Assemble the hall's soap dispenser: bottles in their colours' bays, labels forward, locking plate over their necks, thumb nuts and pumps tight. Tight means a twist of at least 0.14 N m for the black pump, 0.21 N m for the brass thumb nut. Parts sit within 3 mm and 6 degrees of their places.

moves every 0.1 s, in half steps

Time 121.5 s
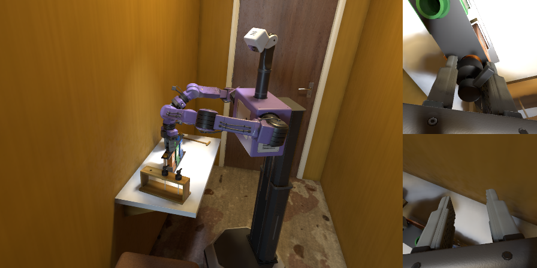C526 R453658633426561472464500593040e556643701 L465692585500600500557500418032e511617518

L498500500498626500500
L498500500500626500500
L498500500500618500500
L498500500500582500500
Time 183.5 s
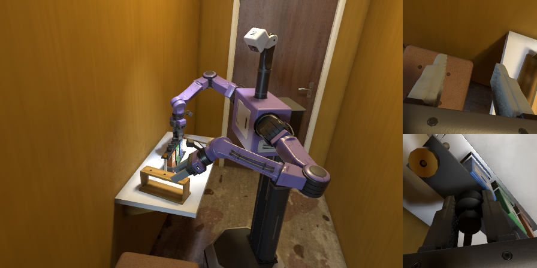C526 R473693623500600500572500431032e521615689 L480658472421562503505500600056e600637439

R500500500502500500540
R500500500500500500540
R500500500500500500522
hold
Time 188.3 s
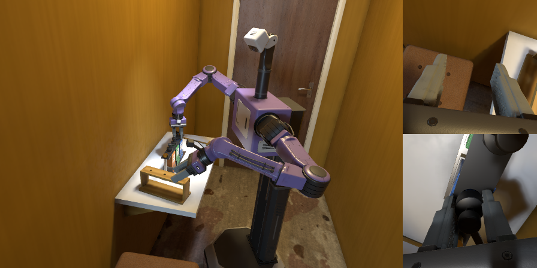C526 R473693623500600500402500478032e519606686 L480658472421562503505500600056e600637439

R500500500500632502500
R498500500500632500500
R498500500500630500500
R498500502500632500500
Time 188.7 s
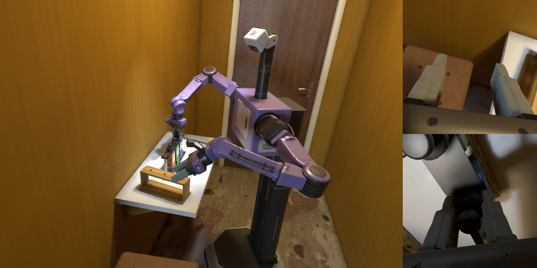C526 R473693623500600499418501558032e520608687 L480658472421562503505500600056e600637439

R500500502502632502500
R500500502502632502500
R500500500502630500500
R500500500500632500500
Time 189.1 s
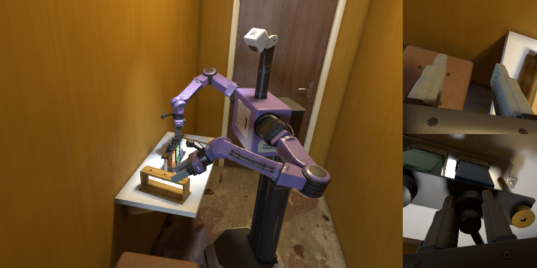C526 R473693623499600500488500599032e520610687 L480658472421562503505500600056e600637439

R500500500500624500500
R500500502502604500500
R500500502502586500500
R500500502502576500500
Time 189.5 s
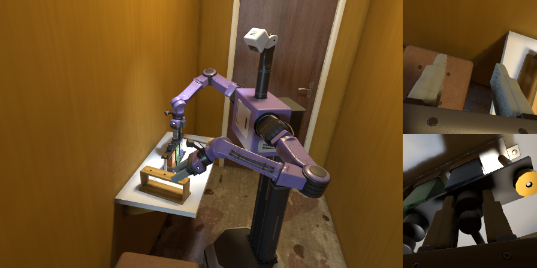C526 R473693623499600500550500587032e520611688 L480658472421562503505500600056e600637439

R500500502502564500500
R502500502500542500500
hold
hold
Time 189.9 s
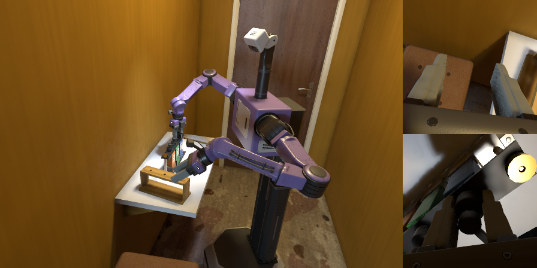C526 R473693623499600501568500573032e520612688 L480658472421562503505500600056e600637439

hold
R500500502500502498524
hold
hold
hold
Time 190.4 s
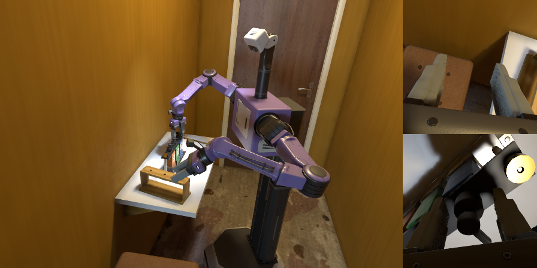C526 R473693623500600500569500573056e520612688 L480658472421562503505500600056e600637439

R500496498
R500486498
R500468500500500502500
R498444502503498503500
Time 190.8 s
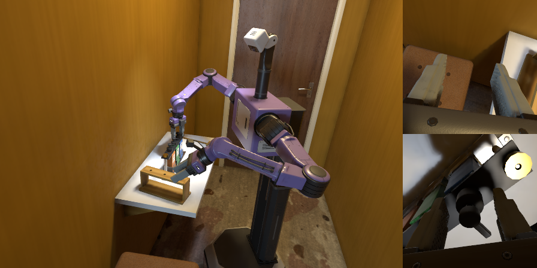C526 R473689623499600501569500573056e521611688 L480658472421562503505500600056e600637439

R493426506506488509500
R482422512512472518500
R470428521520454532500
R455438529525434548500
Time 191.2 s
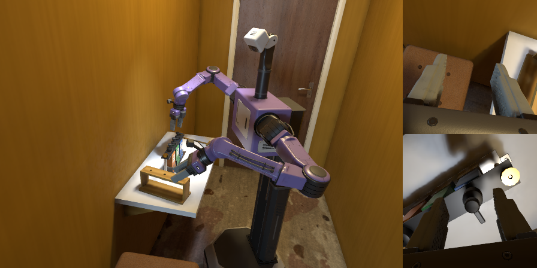C526 R469676626484598507552502585056e524607690 L480658472421562503505500600056e600637439

R445444531526422560500
R443446529519416567500
R444444525512414571500
R447442520504416571500
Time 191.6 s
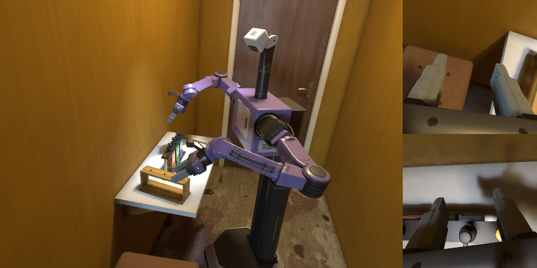C526 R459665631443582496499504600056e538617699 L480658472421562504505500600056e600637439

R454448514498424564500e616642525
R465460510496444548500e588608507
R479474509497466531500e557560499
R488486503498484517500e528530498
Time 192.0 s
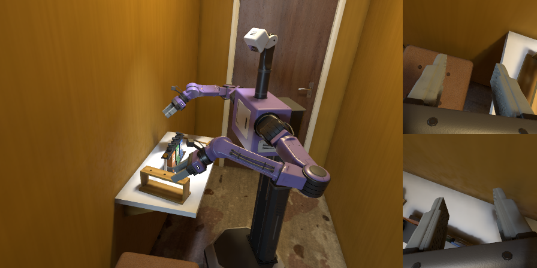C526 R453658632427563473466501594056e555638702 L480658472421562503505500600056e600637439

hold
hold
hold
hold
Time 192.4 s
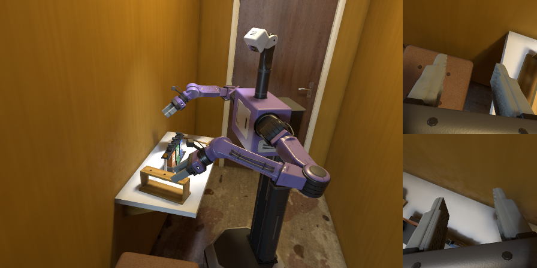C526 R453658632426562472465500594056e556639702 L480658472421562503505500600056e600637439

hold
hold
hold
hold
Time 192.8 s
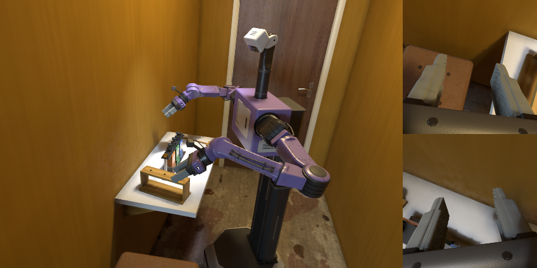C526 R453658632426562472465501594056e556639702 L480658472421562503505500600056e600637439

done
